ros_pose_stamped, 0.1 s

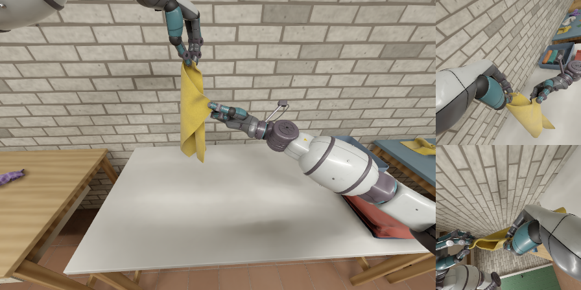R 652 22 1290, -20 83 51, 77 46 -44, 0, tips 22 47 153, 25 70 154, 9 55 81. L 669 80 1424, 12 -8 -99, -82 56 -15, 0, tips 21 -54 150, 30 -70 154, 6 -68 152. Base. Head 0 38. Camera 175 0 1503, 79 0 -62, 0 -100 0
right_pose: {position: {x: 0.6516, y: 0.0215, z: 1.2901}, orientation: {x: -0.397, y: -0.292, z: -0.333, w: 0.804}}
right_gripper: {position: 0.0000}
right_thumb: {thumb_x: 0.0216, thumb_y: 0.0472, thumb_z: 0.1527}
right_index: {index_x: 0.0245, index_y: 0.0700, index_z: 0.1541}
right_middle: {middle_x: 0.0086, middle_y: 0.0551, middle_z: 0.0810}
left_pose: {position: {x: 0.6687, y: 0.0797, z: 1.4239}, orientation: {x: -0.467, y: 0.881, z: -0.065, w: 0.033}}
left_gripper: {position: 0.0000}
left_thumb: {thumb_x: 0.0214, thumb_y: -0.0536, thumb_z: 0.1505}
left_index: {index_x: 0.0297, index_y: -0.0703, index_z: 0.1535}
left_middle: {middle_x: 0.0056, middle_y: -0.0679, middle_z: 0.1522}
base: {forward: 0.0000, left: 0.0000, turn_left: 0.000}
head: {pan: -0.001, tilt: 0.663}

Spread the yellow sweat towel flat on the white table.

right_pose: {position: {x: 0.6500, y: 0.0164, z: 1.3027}, orientation: {x: -0.450, y: -0.298, z: -0.317, w: 0.780}}
right_thumb: {thumb_x: 0.0224, thumb_y: 0.0515, thumb_z: 0.1515}
right_index: {index_x: 0.0251, index_y: 0.0662, index_z: 0.1530}
right_middle: {middle_x: 0.0086, middle_y: 0.0551, middle_z: 0.0809}
left_pose: {position: {x: 0.6689, y: 0.0817, z: 1.4191}, orientation: {x: -0.475, y: 0.877, z: -0.066, w: 0.037}}
left_thumb: {thumb_x: 0.0249, thumb_y: -0.0769, thumb_z: 0.1396}
left_index: {index_x: 0.0291, index_y: -0.0521, index_z: 0.1459}
left_middle: {middle_x: 0.0062, middle_y: -0.0620, middle_z: 0.1492}
